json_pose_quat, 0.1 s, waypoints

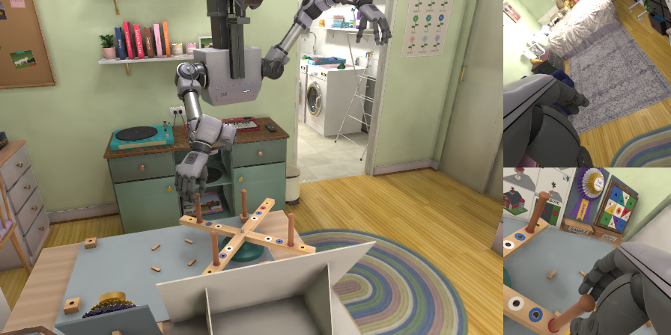R 652 -414 161, 5 -4 -100, 60 -80 6, 29, tips 15 25 124, 22 69 125, 5 69 125, -12 65 122, -32 67 109. L 499 402 567, 0 0 -100, -100 0 0, 96, tips 15 12 123, 26 -105 124, 5 -106 125, -16 -106 122, -40 -102 103. Base. Camera 1552 -679 678, -81 41 -42, 47 88 -3
{"right": {"position": [0.652, -0.414, 0.161], "rotation": [0.028, 0.949, 0.315, 0.017], "gripper": 0.029, "thumb": [0.015, 0.025, 0.124], "index": [0.022, 0.069, 0.125], "middle": [0.005, 0.069, 0.125], "ring": [-0.012, 0.065, 0.122], "little": [-0.032, 0.067, 0.109]}, "left": {"position": [0.499, 0.402, 0.567], "rotation": [0.000, -0.707, 0.707, 0.000], "gripper": 0.096, "thumb": [0.015, 0.012, 0.123], "index": [0.026, -0.105, 0.124], "middle": [0.005, -0.106, 0.125], "ring": [-0.016, -0.106, 0.122], "little": [-0.040, -0.102, 0.103]}, "base": [0.000, 0.000, 0.000]}

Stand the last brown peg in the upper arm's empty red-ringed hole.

{"right": {"position": [0.648, -0.369, 0.206], "rotation": [0.027, 0.949, 0.315, 0.015], "gripper": 0.036, "thumb": [0.015, 0.022, 0.124], "index": [0.023, 0.072, 0.125], "middle": [0.005, 0.072, 0.125], "ring": [-0.013, 0.072, 0.122], "little": [-0.034, 0.073, 0.109]}, "base": [-0.001, 0.000, -0.001]}
